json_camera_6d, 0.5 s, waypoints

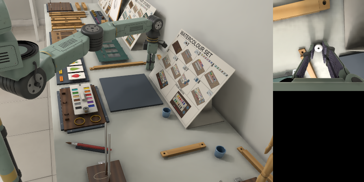R 74 -150 1335, -7 81 58, 7 58 -81, 23. Base. Camera 667, 7 -81 -58
{"arm": {"position": [0.074, -0.150, 1.335], "rotation": [0.995, 0.018, 0.099, 0.070, 0.581, -0.811], "gripper": 0.023}, "base": [0.000, 0.000, 0.000]}

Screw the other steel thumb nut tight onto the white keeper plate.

{"arm": {"position": [0.071, -0.185, 1.304], "rotation": [0.969, -0.082, 0.235, 0.238, 0.577, -0.781], "gripper": 0.016}, "base": [0.000, 0.000, 0.000]}
